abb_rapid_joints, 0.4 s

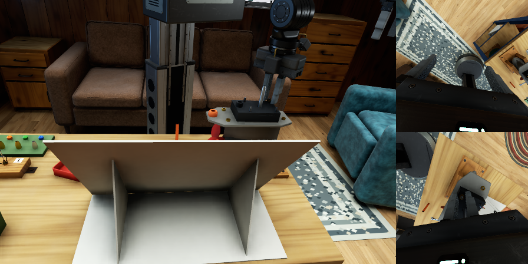R joints 110 7 -128 96 -54 17 -104, 532 -102 212, 0 0 -100, 98 19 0, 17. L joints 123 22 -129 78 -72 35 141, 608 281 369, 0 0 -100, 0 -100 0, 110. Torso joints 814. Base. Camera 899 -651 484, -64 55 -54, 60 79 8
T_ROB_R: MoveAbsJ [110.4,7.2,-127.6,95.9,-53.6,16.6,-103.7], vmax, fine, tool0;
T_ROB_R: g_MoveTo 17.3;
T_ROB_L: MoveAbsJ [122.9,22.2,-129.3,77.9,-71.6,34.8,140.8], vmax, fine, tool0;
T_ROB_L: g_MoveTo 110.0;
Set_torso [814.1];
Set_base [0.0,0.0,0.0];

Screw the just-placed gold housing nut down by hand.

T_ROB_R: MoveAbsJ [111.9,6.3,-130.2,96.5,-50.5,17.4,-147.1], vmax, fine, tool0;
T_ROB_R: g_MoveTo 0.3;
T_ROB_L: MoveAbsJ [123.0,22.3,-129.3,78.0,-71.6,34.8,140.8], vmax, fine, tool0;
Set_base [0.2,0.0,0.0];
